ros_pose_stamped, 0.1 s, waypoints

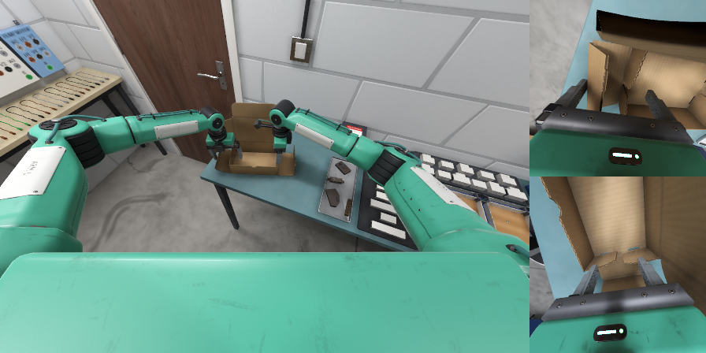R 643 -61 80, 0 0 -100, 100 -6 0, 74. L 655 169 49, -1 -11 -99, -4 -99 12, 110. Base. Head 0 56. Camera 126 2 671, 56 0 -83, 0 -100 0
right_pose: {position: {x: 0.6431, y: -0.0607, z: 0.0803}, orientation: {x: 0.730, y: 0.684, z: 0.000, w: 0.000}}
right_gripper: {position: 0.0741}
left_pose: {position: {x: 0.6548, y: 0.1693, z: 0.0493}, orientation: {x: 0.998, y: -0.021, z: -0.003, w: 0.058}}
left_gripper: {position: 0.1100}
base: {forward: 0.0000, left: 0.0000, turn_left: 0.000}
head: {pan: -0.001, tilt: 0.978}

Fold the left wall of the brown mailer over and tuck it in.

right_pose: {position: {x: 0.6426, y: -0.0614, z: 0.0714}, orientation: {x: 0.725, y: 0.689, z: 0.000, w: 0.003}}
right_gripper: {position: 0.0742}
left_pose: {position: {x: 0.6558, y: 0.1827, z: 0.0634}, orientation: {x: 0.977, y: -0.021, z: -0.007, w: 0.212}}
left_gripper: {position: 0.1099}
base: {forward: 0.0000, left: 0.0000, turn_left: 0.001}
head: {pan: -0.016, tilt: 0.983}
